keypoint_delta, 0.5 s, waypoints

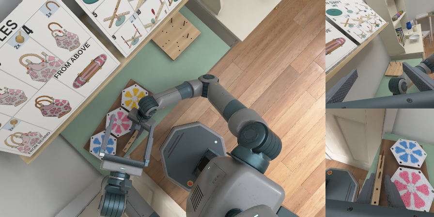R -156 1110 -78, -33 78 -52, -84 1 54, 28. L -110 723 -17, 18 29 94, 92 27 -27, 128. Camera 1201, -1 100 5, 100 1 0

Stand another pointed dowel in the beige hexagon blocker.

R486530478501500500500500500 L500500500499500499500500499
